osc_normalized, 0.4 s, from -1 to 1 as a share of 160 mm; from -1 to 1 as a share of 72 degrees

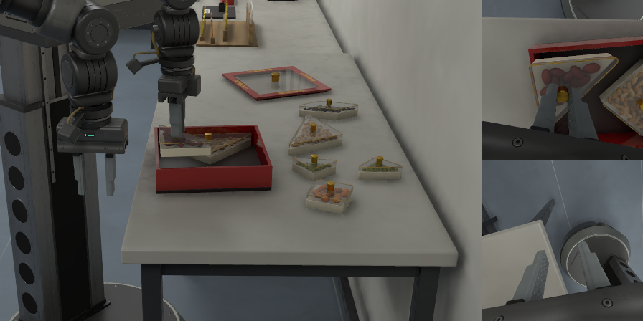R 426 -324 111, 0 0 -100, -81 -59 0, 38. L 364 -48 122, 0 0 -100, -45 89 0, 15. Base. Camera 1352 -1123 691, -56 73 -40, 79 62 2

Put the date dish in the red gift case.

[0.000, 0.000, 0.000, 0.000, 0.000, 0.000, 0.31, 0.003, 0.003, -0.051, 0.000, 0.000, -0.003, 0.83, 0.000, 0.000, 0.000]
